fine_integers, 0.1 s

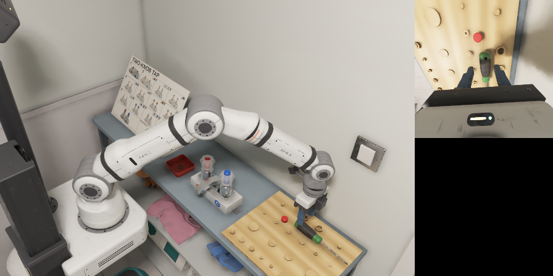R 538 -457 932, -1 0 -100, 100 -1 -1, 48. Base. Camera -249 -807 1873, 54 57 -62, 74 -68 2
53751,-45713,93233,-22296,-22054,90,4787,0,0,0

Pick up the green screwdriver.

53864,-45736,91901,-22294,-22049,91,4787,17,2,-1
